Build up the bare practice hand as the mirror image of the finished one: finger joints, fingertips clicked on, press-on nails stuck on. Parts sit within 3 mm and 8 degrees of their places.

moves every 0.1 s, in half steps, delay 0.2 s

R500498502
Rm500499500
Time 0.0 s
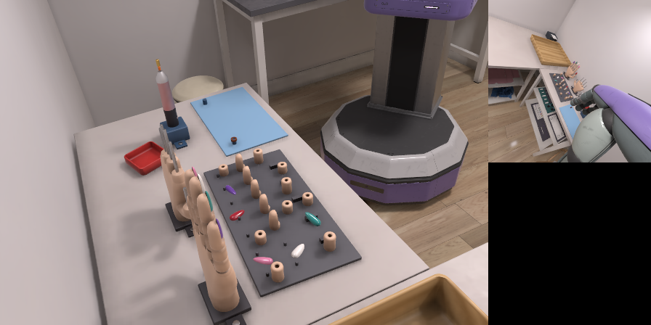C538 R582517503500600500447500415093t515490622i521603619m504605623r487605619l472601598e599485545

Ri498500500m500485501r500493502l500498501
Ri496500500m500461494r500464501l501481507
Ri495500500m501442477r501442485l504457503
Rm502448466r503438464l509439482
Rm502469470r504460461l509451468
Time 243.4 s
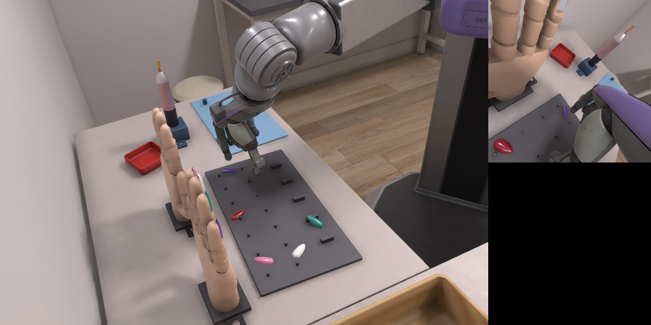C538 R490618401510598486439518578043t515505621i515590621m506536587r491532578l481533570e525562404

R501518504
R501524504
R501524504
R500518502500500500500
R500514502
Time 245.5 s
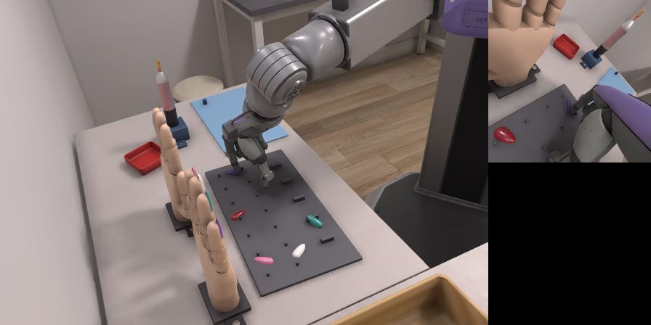C538 R493625401510599486439517578043t515505621i515590621m506536587r491532578l481533570e528568403

hold
R500490500500502500500t500502496i500496495
R500484502500508502500t500506490i500493490
R499484506499518506500t501510487i501492485
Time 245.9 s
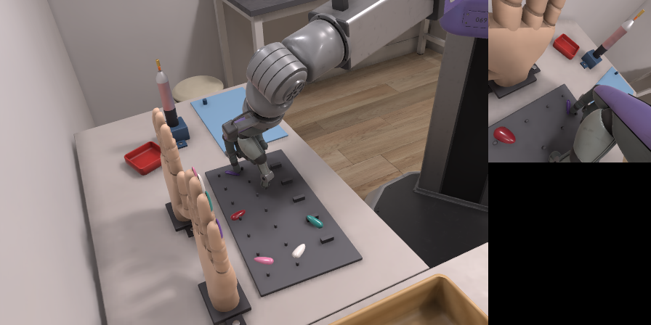C538 R493625401510599486439517578043t515505621i515590621m506536587r491532578l481533570e528568403

R499492510500526510500t501511489i501491488
R498498514500532512500t501510492i501490493
R496500514500536512500t501510495i501489497
R496502514500538512500t501510497i501491499
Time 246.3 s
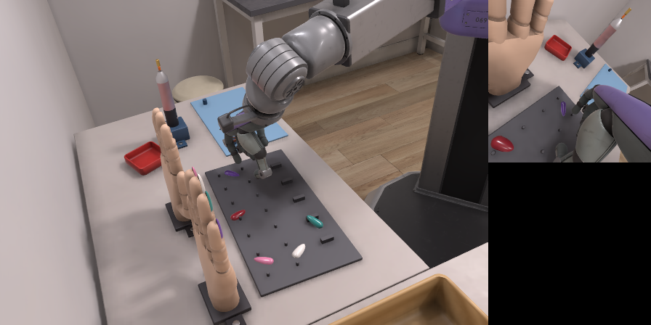C538 R493623401505599486448515584028t516515609i516580608m506536587r491532578l481533570e528566402

R496502512502540512500t501511499i501493500
R498502512502540512500t500505500i500495500
R498502512500538512500t500501500i501495499
R496502512500538512500
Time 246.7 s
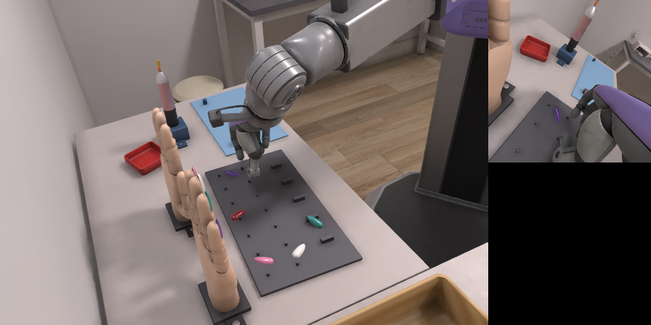C538 R491623404492599486471511595010t517527604i517568605m506536587r491532578l481533570e527568401

R496502512500538512500t500501500
R497502510500536512500t500503500i500499500
R497504510500532510500t500500499
R497504506501522506500t500501499i500497499m500499497r501499497l501499499
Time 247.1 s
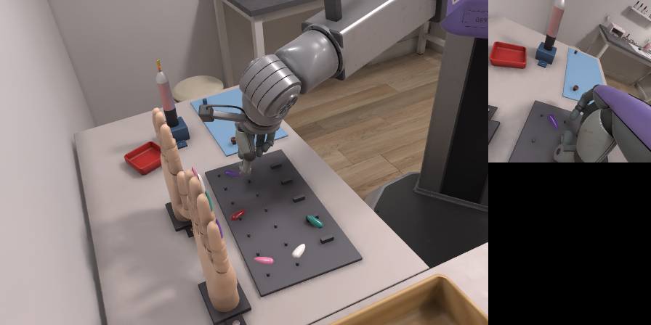C538 R490624406480598490497509600006t517529604i518564604m506536587r491532578l481533570e524570399

R499502504501516504500t500501500i500499500m499500500r501500500l501500501
R500500502t500501500i500499500l501500501
Rt500501501i500501501m500501502r500500501
hold
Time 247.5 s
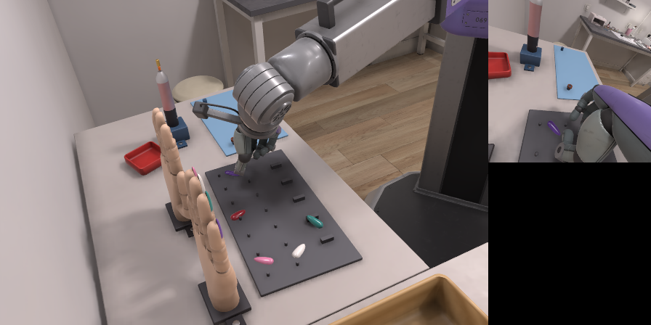C538 R489625408474596495514509599003t517531603i518562604m506536585r492531577l482532569e522571397

hold
R500498502500494500500t500497500i499504500
R500496502500488500500t500493499i499507500
R502496502502478498500t500490501i499510500
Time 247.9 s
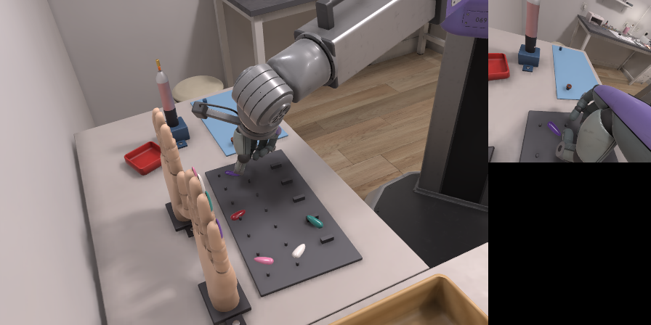C538 R489625408473596495514509599003t517532604i518563605m506537587r492531579l482532570e522571397

R501494504503470496500t499489503i498511500
R501494504503464496500t498489503i498511502
R501494506505462497500t498489506i498511507
R501494504505460497500t499488510i499511511
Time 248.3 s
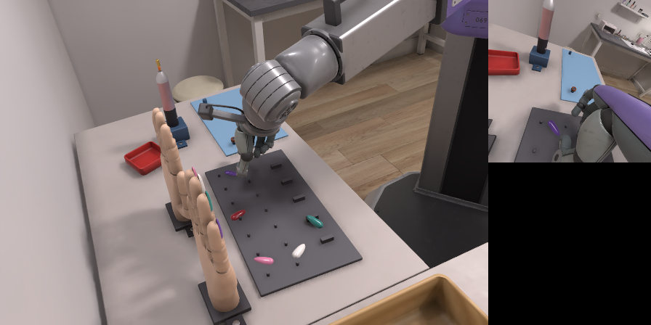C538 R489624408476597492498507600020t517521606i517575605m506537587r492531579l482532570e525571399

R501494504505460497500t499489513i499507514
R499494506505458497500t500494509i500504509
R501494506505458497500i500503504
R501494506503460496500t500499502
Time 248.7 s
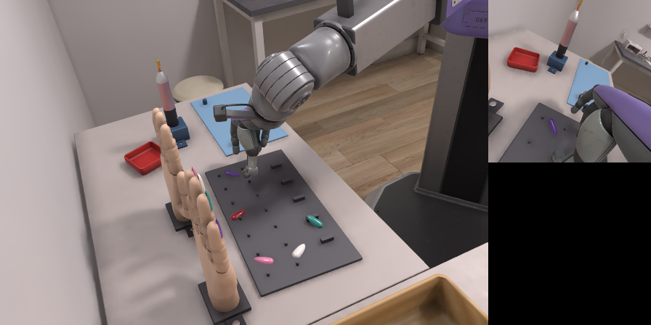C538 R489624408481598489470505595040t515507618i515588619m506537587r492531579l482532570e530570403

R501494506502460498500
R499494504502460498500
R501494504505460497500
R501494504505460497500
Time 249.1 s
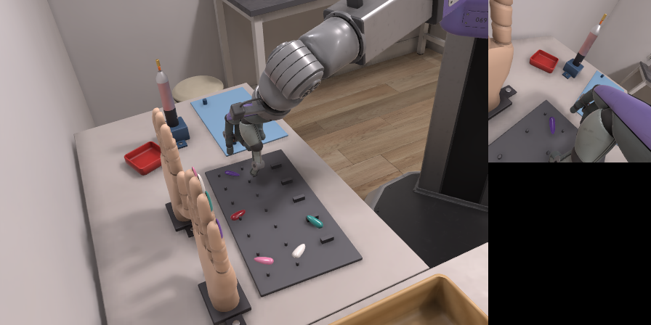C538 R490623409487598487444503583043t515505621i515590621m506537587r492531579l482532570e534569409

R501494506505458497500
R501494506503460496500
R499494506503460496500
R499494504505460497500
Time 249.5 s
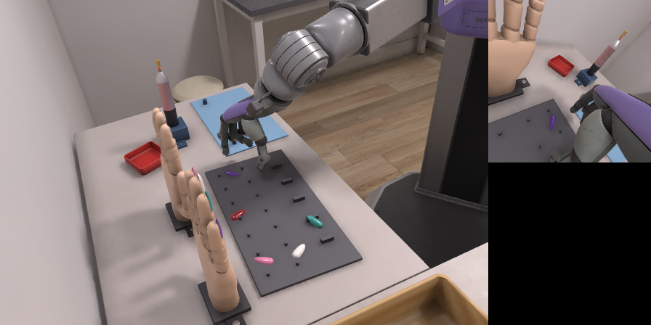C538 R490622410494599488422503563043t515505621i515590621m506537587r492531579l482532570e537568415

R501494504505458497500
R501494504503458496500
R501494504503460496500
R501494504505460497500
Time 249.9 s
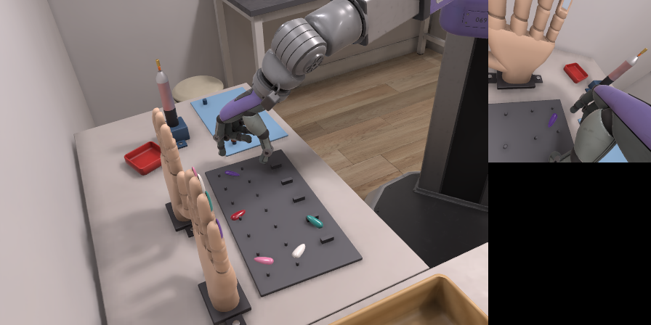C538 R490621411500599490408504538043t515505621i515590621m506537587r492531579l482532570e538567421

R501494504505460497500
R501494504503460496500
R499496504503458496500
R499496504505458497500
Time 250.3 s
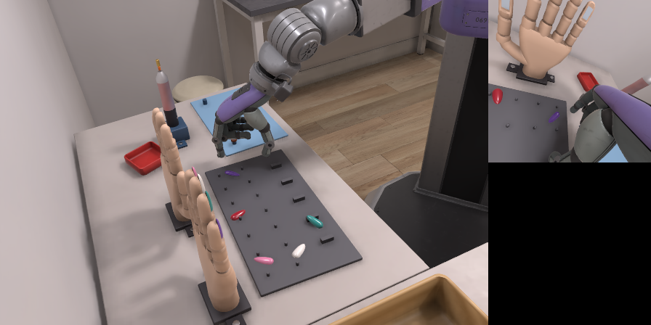C538 R490620412505600494401505511043t515505621i515590621m506537587r492531579l482532570e538565427

R501494504505458497500
R501494504505460497500
R501496504503460496500
R501496504503458496500
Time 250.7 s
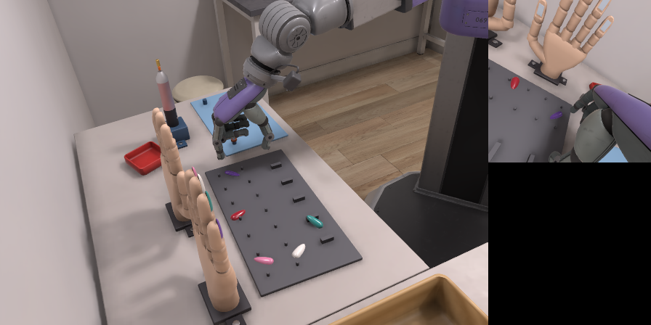C538 R490619413508600499402508481043t515505621i515590621m506537587r492531579l482532570e535564433

R501496504505458495500
R501496504505460495500
R501496504505460497500
R503494505503458496500
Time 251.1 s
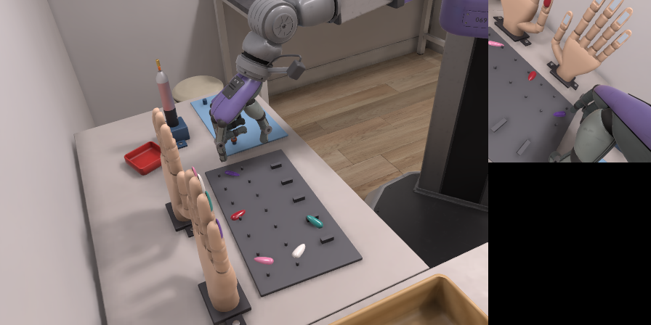C538 R491619413511599505412512454043t515505621i515590621m506537587r492531579l482532570e531563437

R501494504503460496500
R501496504505462497500
R501498504505468497500
R502500502503476496500
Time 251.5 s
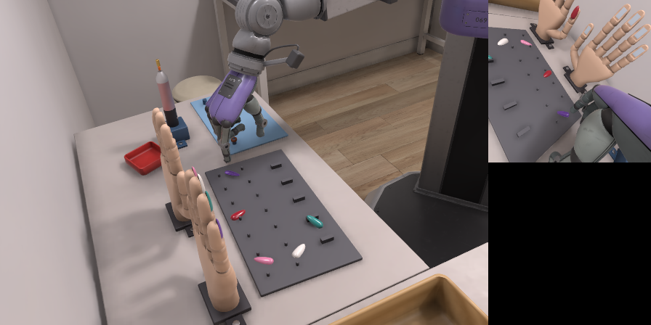C538 R491618414511599510429515432043t515505621i515590621m506537587r492531579l482532570e526562440

R502500502500484498500
R502500500500490498500
hold
R500498502500500500500
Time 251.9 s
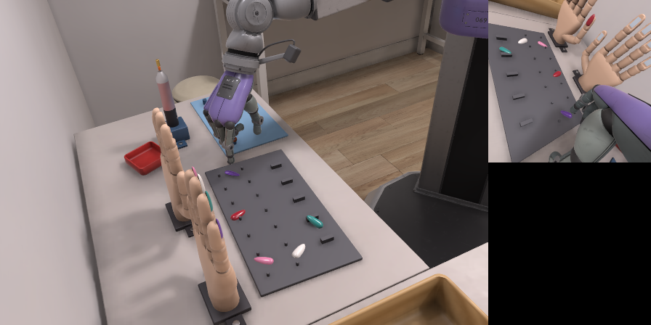C538 R491618415511598514441518421043t515505621i515590621m506537587r492531579l482532570e523561441

hold
hold
R498510498
R497520495500502502500
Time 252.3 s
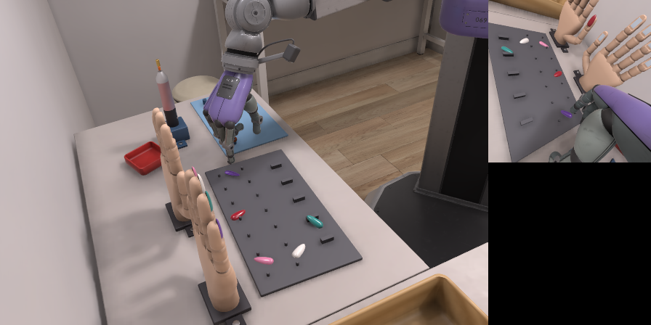C538 R491618415511598514441518421043t515505621i515590621m506537587r492531579l482532570e522561441

R496524497
R498522500
R500518500
R502514500
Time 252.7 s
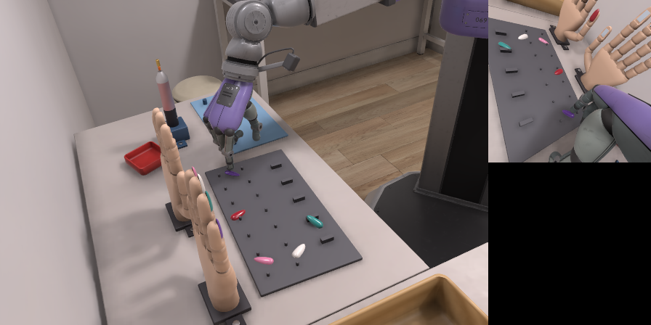C538 R490622414510598514440517422043t515505621i515590621m506537587r492531579l482532570e522564440

R502510500
R502506500
R504502501
R510502500
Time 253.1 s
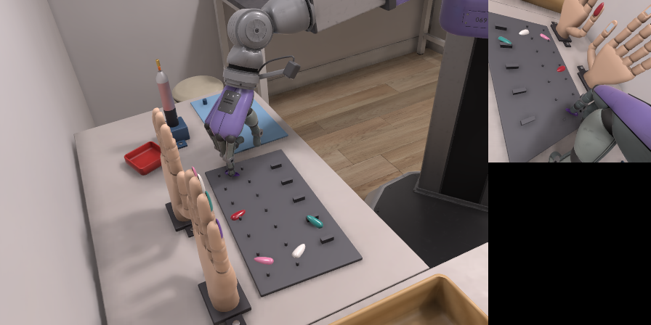C538 R490625414510599514440517422043t515505621i515590621m506537587r492531579l482532570e522567440

R516500500i500500501
R520500499
R522500499
R522500499i501499500
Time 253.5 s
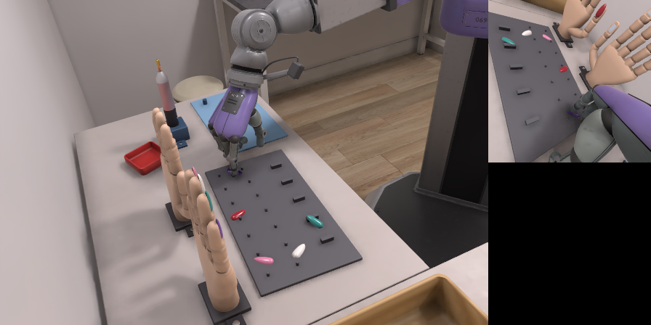C538 R493625414510599514440517422044t515505621i515591621m506537587r492531579l482532570e524567440

R522500501
R520500501
R520500503
R517500507i501499500
